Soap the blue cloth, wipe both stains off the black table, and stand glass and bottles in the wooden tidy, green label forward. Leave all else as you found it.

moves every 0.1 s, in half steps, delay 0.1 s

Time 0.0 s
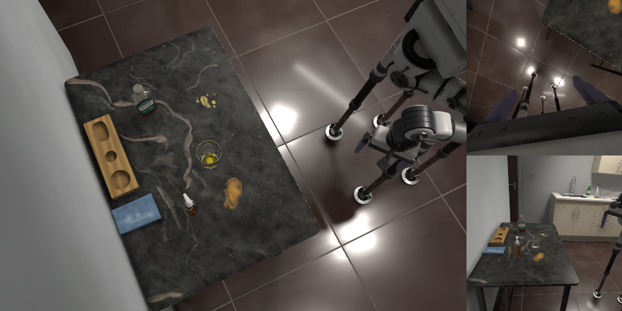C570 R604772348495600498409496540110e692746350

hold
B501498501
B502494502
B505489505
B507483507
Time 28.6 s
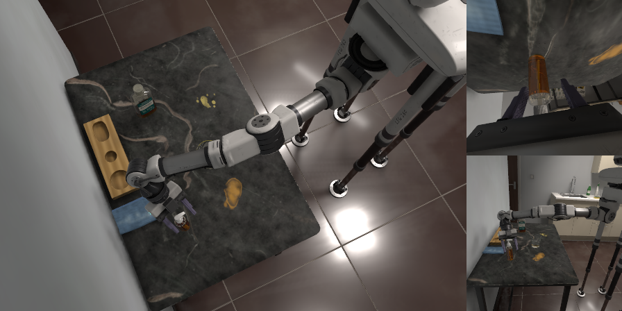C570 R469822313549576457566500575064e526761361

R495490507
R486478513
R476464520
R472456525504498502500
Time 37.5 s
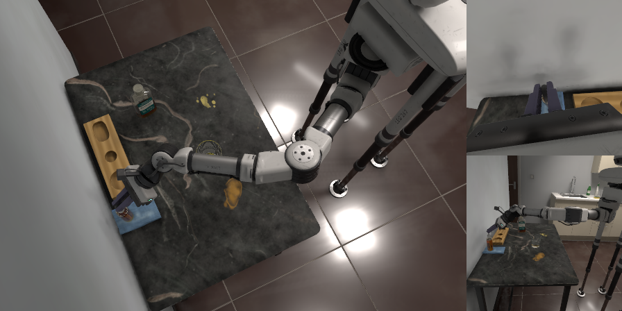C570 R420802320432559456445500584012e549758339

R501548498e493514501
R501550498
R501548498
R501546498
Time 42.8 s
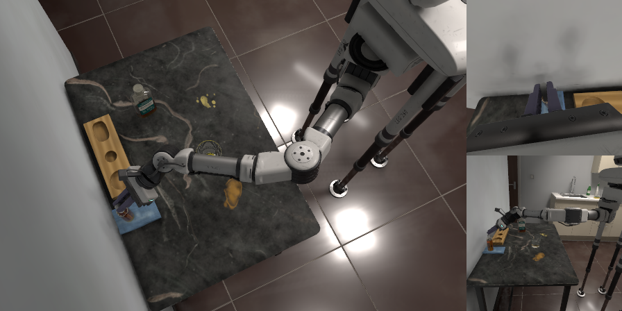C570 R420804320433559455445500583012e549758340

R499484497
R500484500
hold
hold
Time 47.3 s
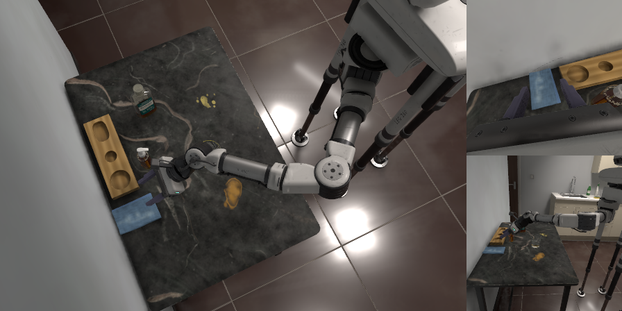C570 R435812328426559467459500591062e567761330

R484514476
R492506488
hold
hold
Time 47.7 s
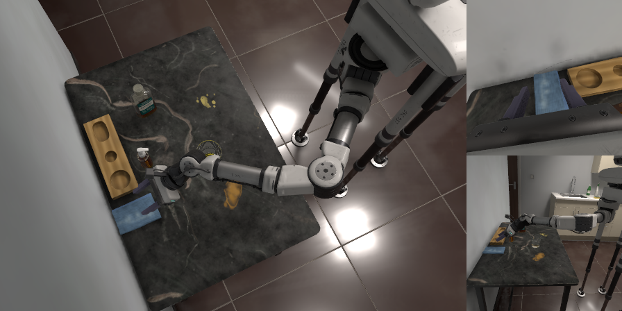C570 R434813326427559466458500591062e565763331

hold
R496510498
R492524494
R481548490
R473566486
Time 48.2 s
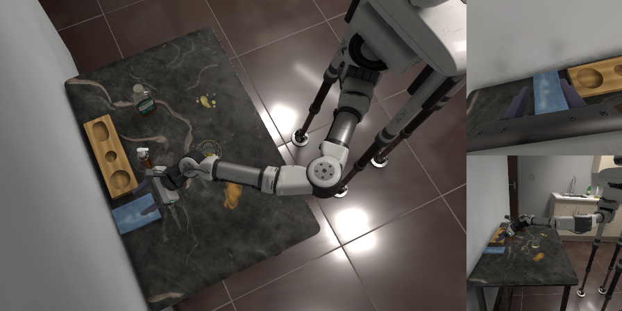C570 R433817325427559466457500590062e563766332

R469576485e467548516
R471574486e466544518
R478558491e476534516
R485538494
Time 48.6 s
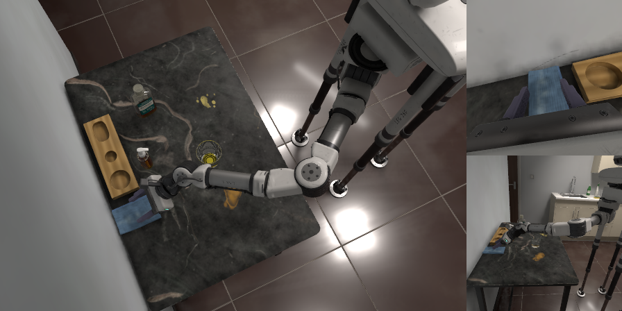C570 R427832322427559466457500591062e556775335

hold
R499506497498498499500
hold
hold
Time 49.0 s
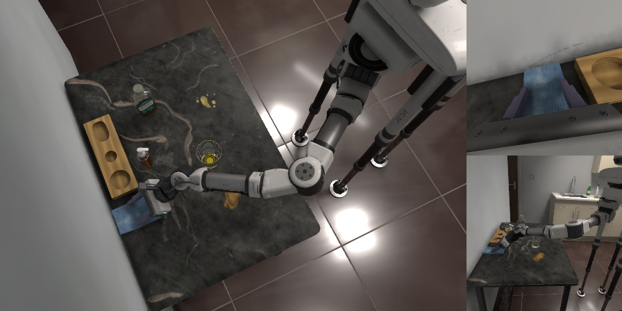C570 R425835322427559465457500590062e555777336

hold
R500502500
R500504500500500500490
R500506500500500500490
R500508500500500500490
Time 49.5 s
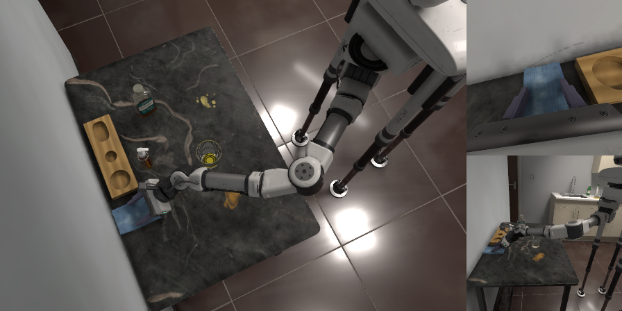C570 R425835322427559465457500590055e555777336

R500508500500500500490
R500506500500500500490
R500506500501500498490
R500508500501500498490
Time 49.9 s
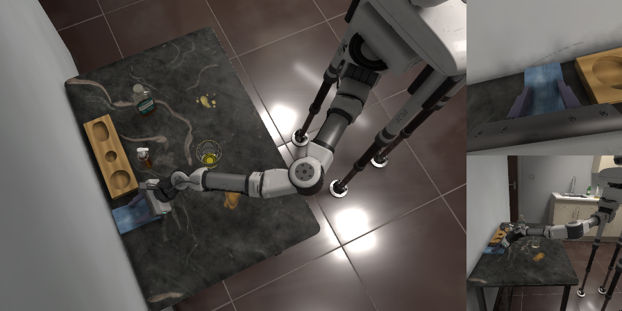C570 R425835322427558465457500590042e555777336

R500508500501500498490
R502508501500500500490
R502508501501500498490
R500508500501500498490
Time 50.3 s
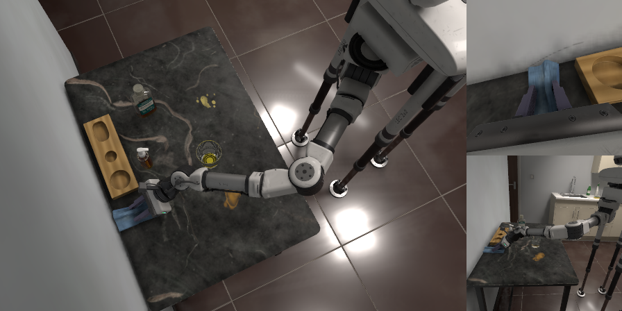C570 R425835322427558465457500590023e555777336

R500508500501500498490
R500508500501500498490
R500508500501500498493
R500508500501500498493
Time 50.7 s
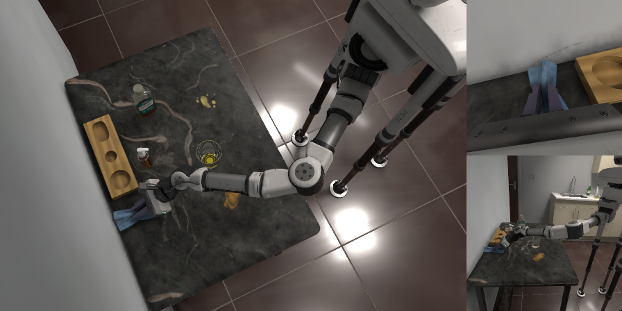C570 R425835322427559465457500590010e555777336

R500510500500500500495
R500508500500500500495
R502508501501500498495
hold
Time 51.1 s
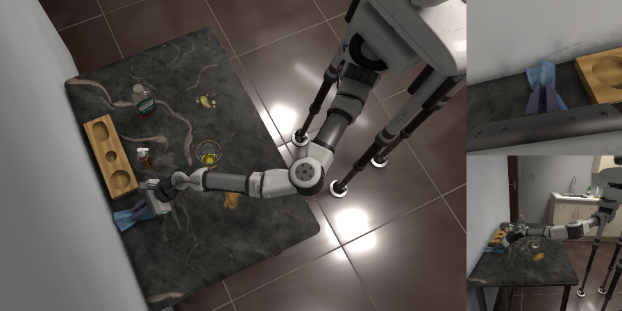C570 R425835322426558465457500590009e555778336

hold
R500498500
R504482500
R522460500503498497500
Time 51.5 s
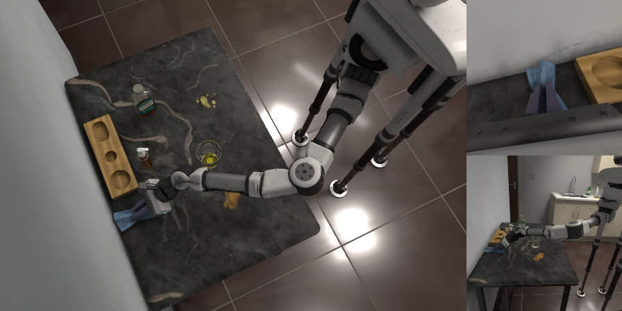C570 R426834322427559465457501590009e556776336

R545442502504500495500
R575446502505500493500e564444466
R601460504504500491500
R616478504504500491500
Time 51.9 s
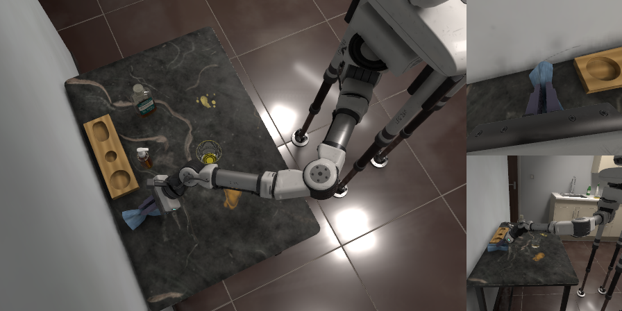C570 R443823323430563466457500590009e568767330

R620488505505500493500
R620498505505500493500e603474478
R620504505503500493500e599472486
R620508505503500493500e599476492
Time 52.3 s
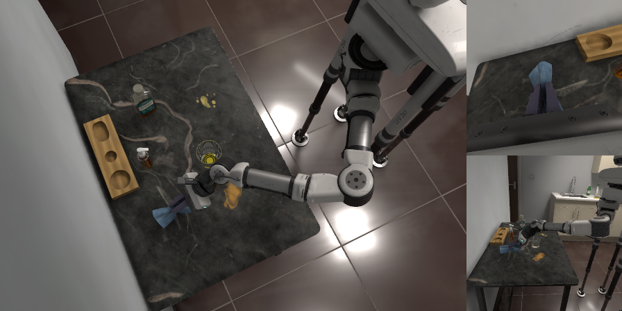C570 R467823324433567468457501590009e589761325

R620514505506500492500e606480497
R618522504506500492500e603488503
R611532504506500492500e595492508
R587544505503500493500e569506507
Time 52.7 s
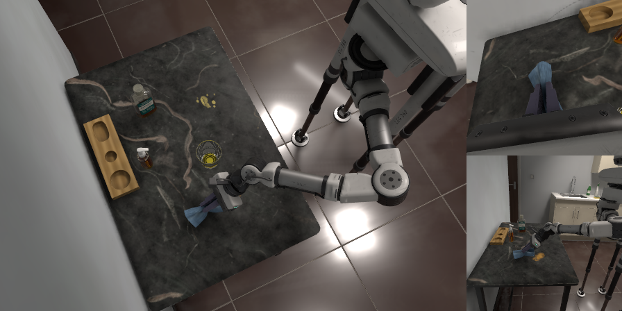C570 R488827325436571470457500590009e610758325

R557550505502500494500e542520505
R527546503e517522501
R508534501e503520499
R500518500e498516499
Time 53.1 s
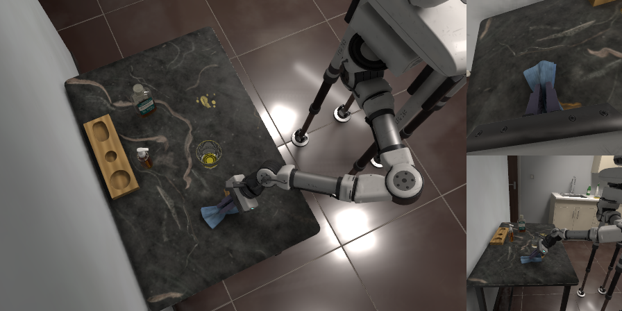C570 R495836325438573471457500590009e615762326

hold
hold
hold
R501506503
R502508510
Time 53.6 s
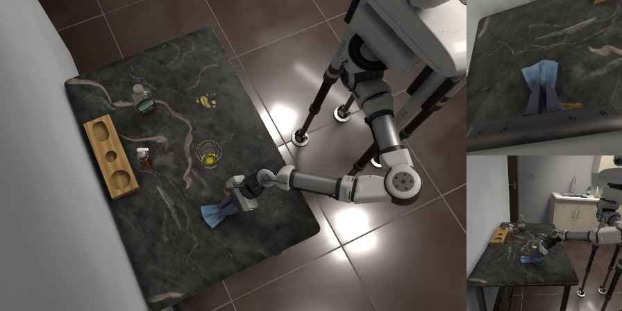C570 R495836325438573470457500590009e615763326

R505508524
R507510549
R513510573
R515510593503500497500
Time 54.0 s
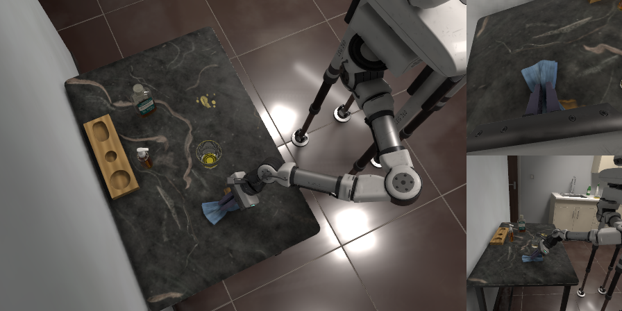C570 R496836332438572470457501590009e616767326

R518512601
R524512597
R535512580
R548512540
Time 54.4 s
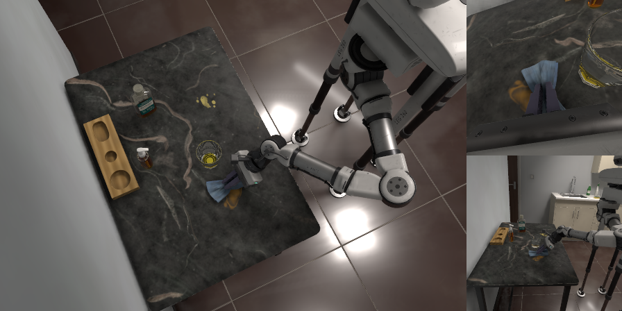C570 R502836352438572470457501590009e614773326

R552512496
R535512448
R510512415
R493512395
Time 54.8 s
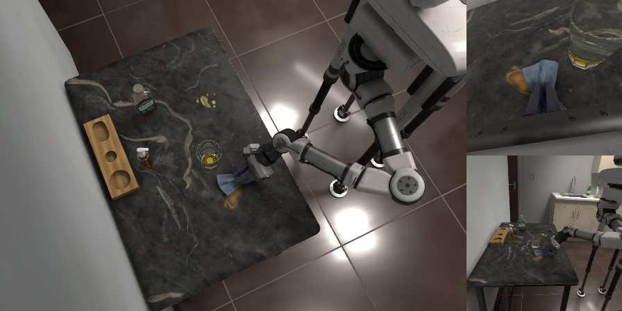C570 R508836346438573471458500591009e625770328

R483512391
R479512396501498498500
R472512408
R462512447
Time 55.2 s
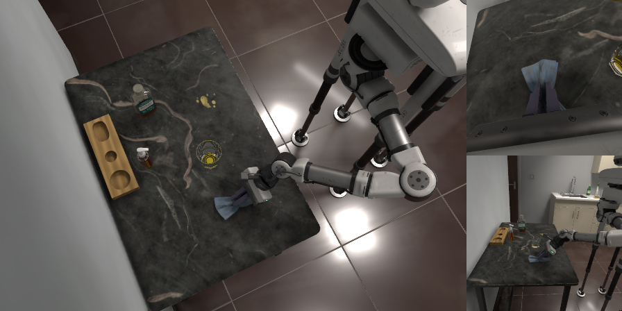C570 R504836326438573471458500591009e625765328

R456512490
R469512541
R491512577
R508512599
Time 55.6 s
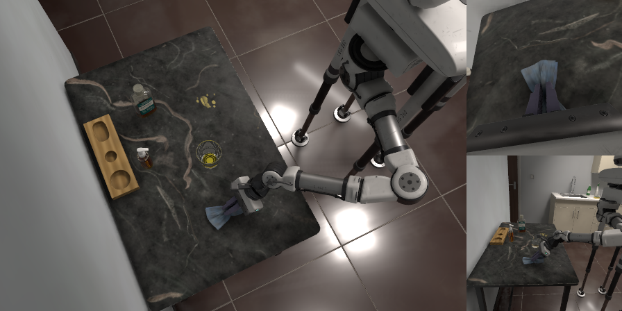C570 R499836331438572470457501590009e619769327

R514512606
R519512604
R524512593
R531512561
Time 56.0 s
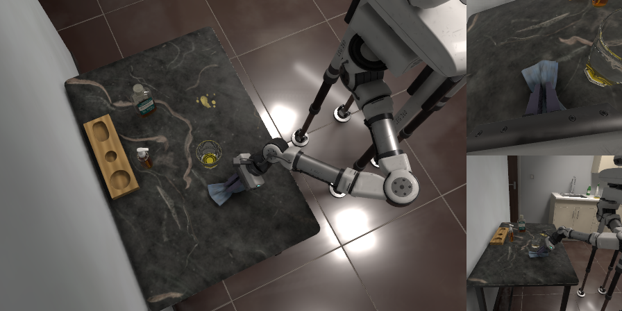C570 R502836348438572470457501590009e617776327

R534512521
R523514471
R508514434
R495514404
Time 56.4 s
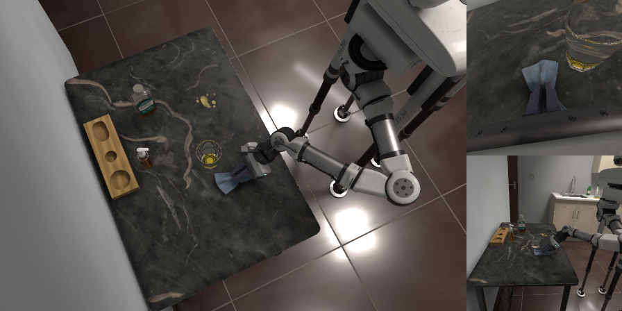C570 R506836350437572471458500591009e623775328

R486512394
R482512388
R482512390
R485512398
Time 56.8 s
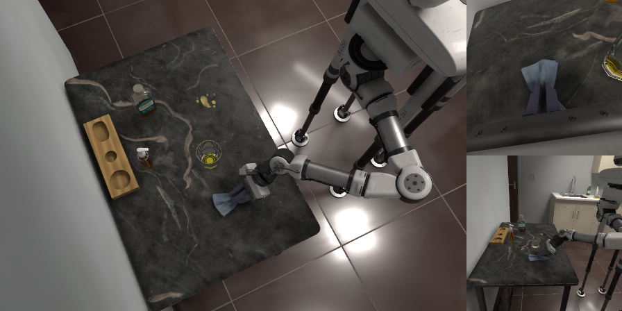C570 R503836327438573471458500591009e626770328

R486512411
R490512433
R494512454
hold
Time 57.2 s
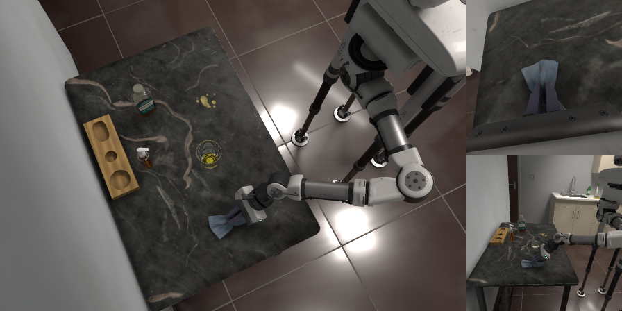C570 R501836315438573471458500591009e624766328

R500512489
hold
hold
R500500496
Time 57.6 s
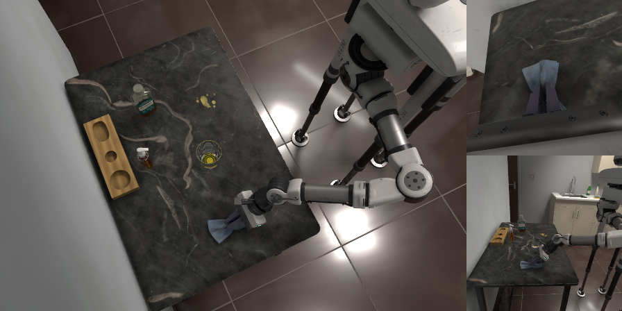C570 R501836313438572471457500591009e624766328

R500486496e498474499
R497456501501504498500e499448502
R496424509500512500500e501426507
R496402520499516502500e509408515
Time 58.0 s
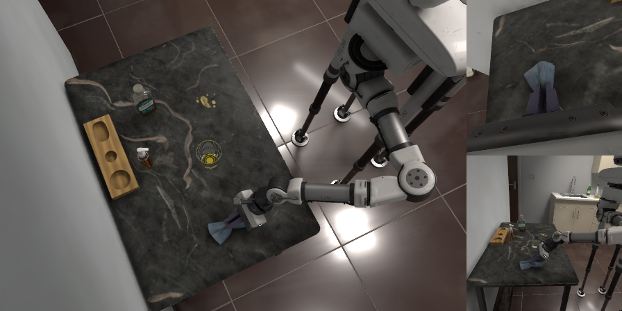C570 R501828313438573473460500592009e624757328

R492394534501520503500
R487400551501522503500
R484412569499524502500e506452516
R479434591499524502500e503492503
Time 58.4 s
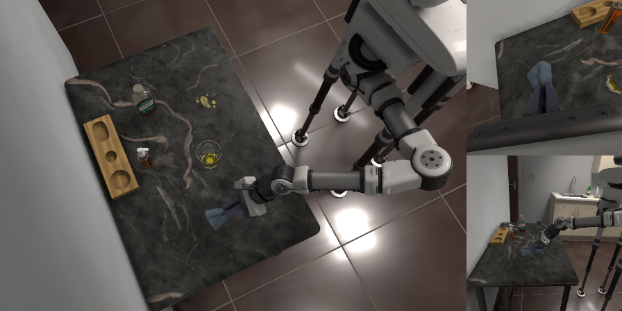C570 R499807323433572482474500597009e625741332

R475456605501524503500e491502496
R473472615500524504500e476496494
R472482616501522503500
R473490619501522503500
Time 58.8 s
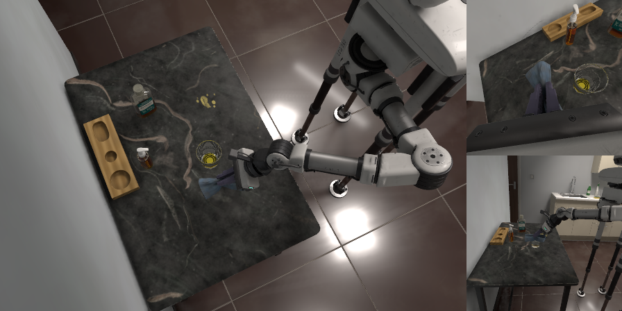C570 R493800346430571493489500599009e621740331

R473496619501522503500
R473500619499522502500e440504488
R473504619499522502500e431506488
R474508617501524503500e429512489
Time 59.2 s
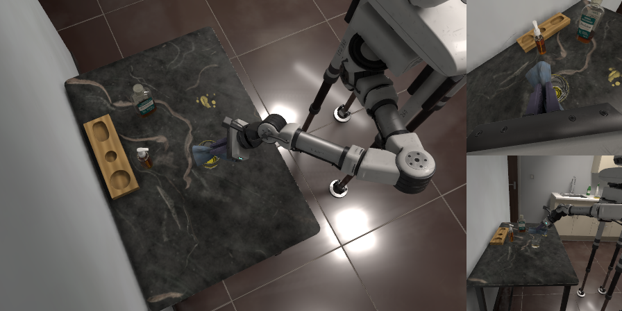C570 R488800370429570503504500600009e609741329

R477516616501524503500e421522490
R477526616501524503500e415532490
R476538612501524503500e409542494
R481560596501524503500e420556494
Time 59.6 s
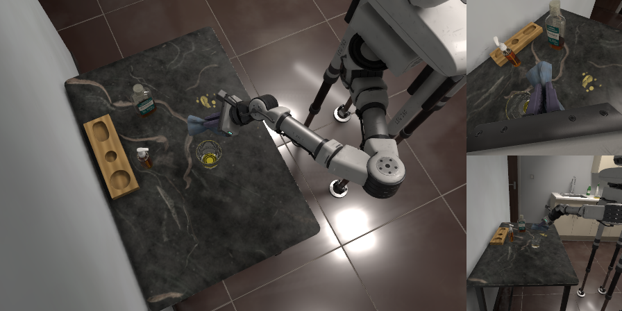C570 R482805394429569515520500598008e591747327

R486580579501524503500e432572497
R490598559501524503500e451582497
R493602543501522503500e464586502
R495594526501518503500
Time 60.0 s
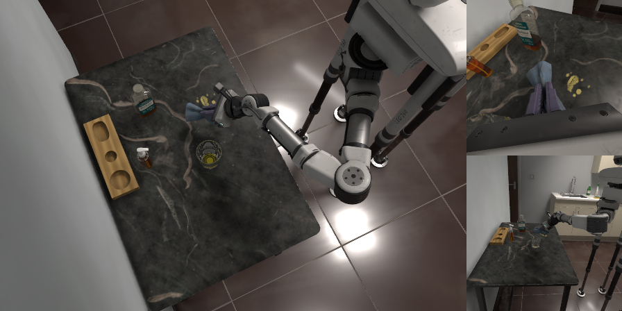C570 R480824407431567526535500594008e580764326

R500576515502514501500
R502554505500510500500
R502534501e500516500
R500516500e497504501
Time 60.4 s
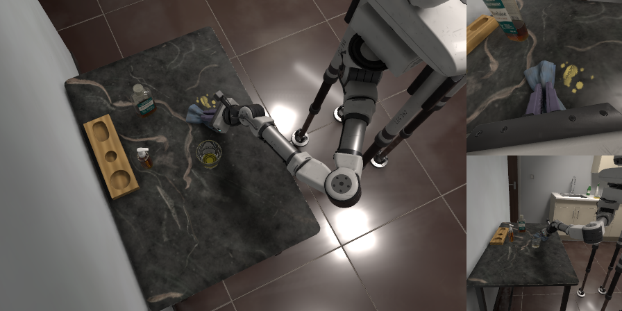C570 R480836409432567531541500591008e579773327

Re497500501
R500506500
hold
R499506502
R495508511
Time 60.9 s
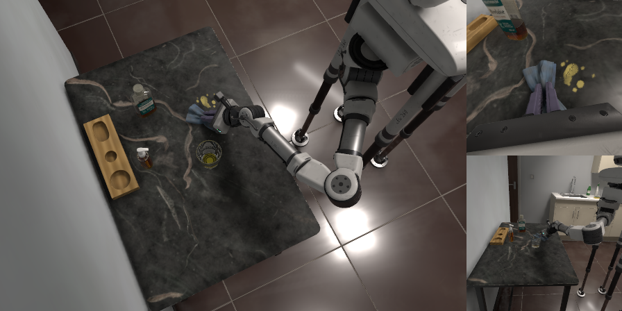C570 R480836409432567531541500591008e579774327

R490508524
R478508547
R467510568
R461510588
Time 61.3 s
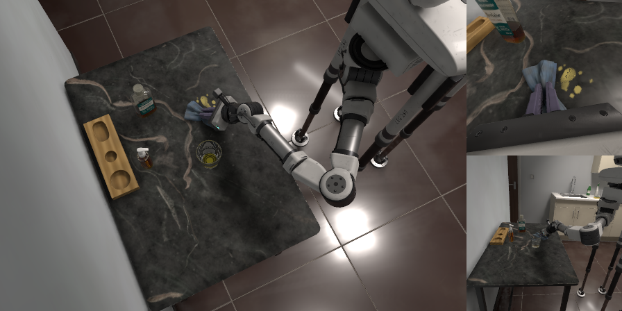C570 R477836415432567531541500591008e570779330

R459510596
R467510599
R486510594
R526512576
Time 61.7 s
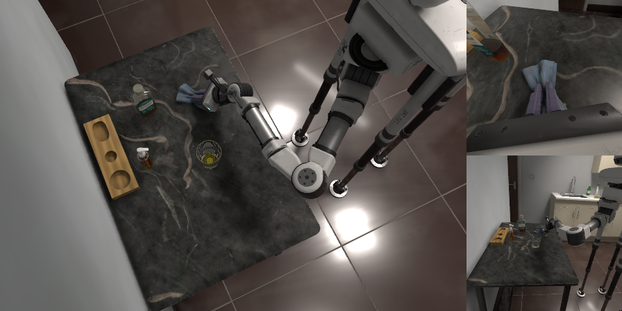C570 R470836434432566530541501591008e553788339

R563510551
R575510502
R570512458
R559512423
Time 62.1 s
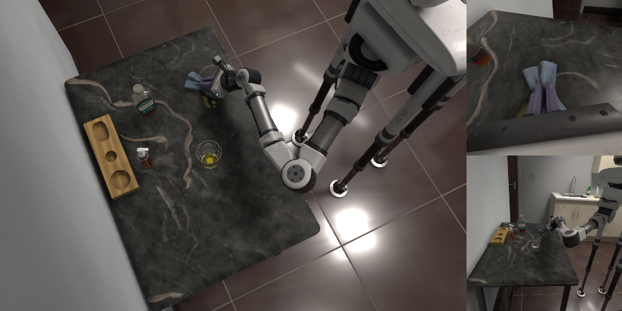C570 R480836440431566531541500591008e559793338

R551512406
R543512399
R534512399
R499512410
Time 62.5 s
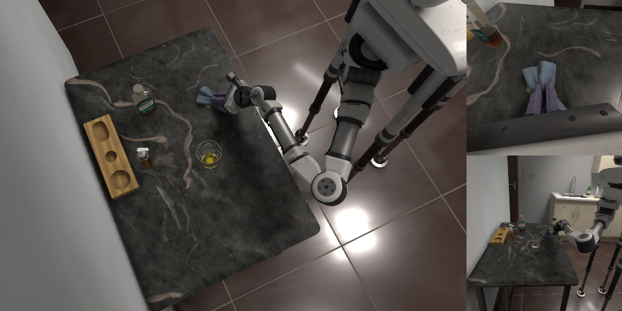C570 R491836422431566531542500591008e582786328

R462512432
R437512475
R430512520
R435512561
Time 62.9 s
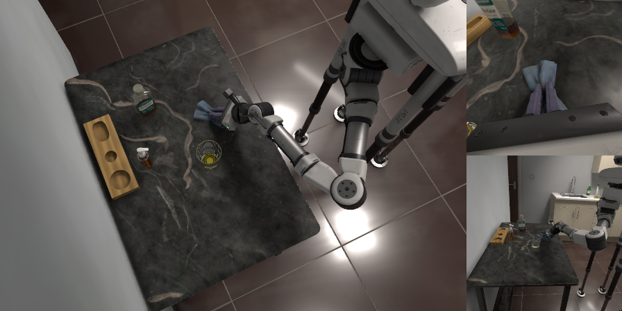C570 R483836413432566531542500591008e579782328

R444512585
R452512597
R460512600
R487510592
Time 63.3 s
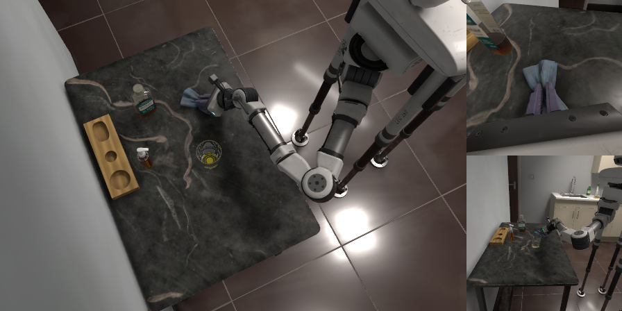C570 R472836432432566530541501591008e559791337

R516510574
R547510533
R563510490
R563510444
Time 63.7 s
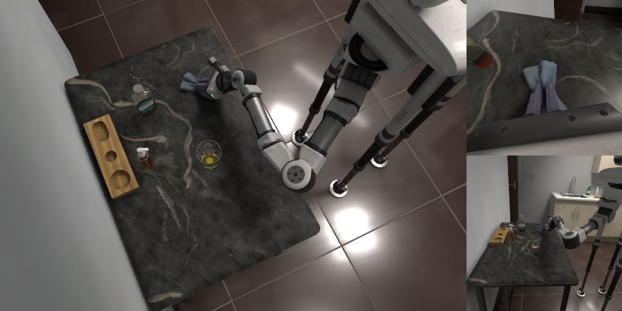C570 R477836441431566531541501591008e557797340

R553512416
R547512400
R545512400
R543512405
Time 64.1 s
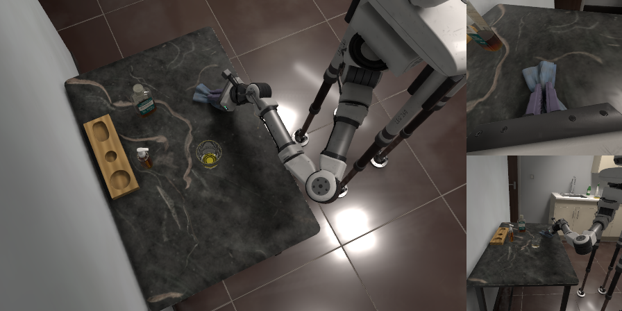C570 R488836425431566531542500591008e580791330

R538512416
R529512436
R521512457
R510512476
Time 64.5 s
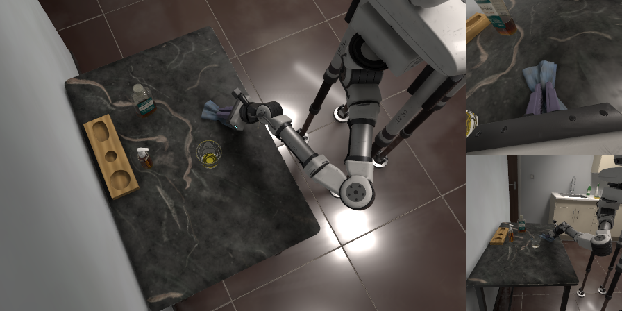C570 R495836410431566531542500591008e596784326

hold
hold
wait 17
R500500496
R499484493e491468496
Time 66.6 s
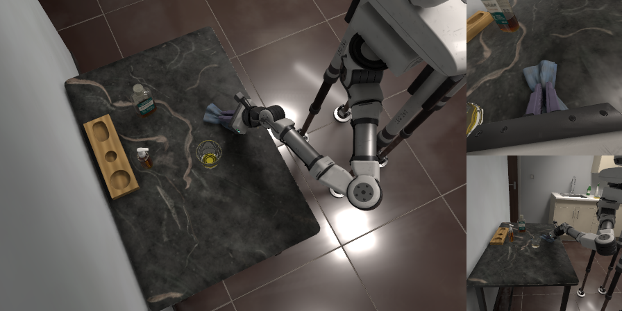C570 R495836409432566531541500591008e597783326

R494456489499496497500e492454494
R487428484500490500500e494444493
R476410470501486503500e498432495
R464402456501484503500
